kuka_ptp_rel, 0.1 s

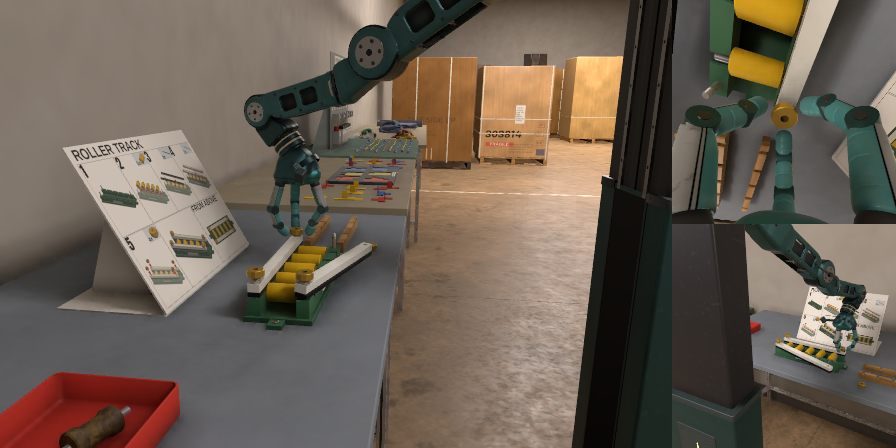R joints 23 49 26 -3 -114 -5, 500 -185 80, 2 0 -100, 95 -31 2, 37, tips 0 -27 152, 23 14 152, -23 13 152. Torso joints 826. Base. Camera 346 901 349, 7 -97 -23, -100 -7 0

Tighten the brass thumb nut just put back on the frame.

PTP_REL {A1 -1.45, A2 -2.60, A3 5.41, A4 -6.78, A5 -0.01, A6 -11.21}
GRIP(37.4)
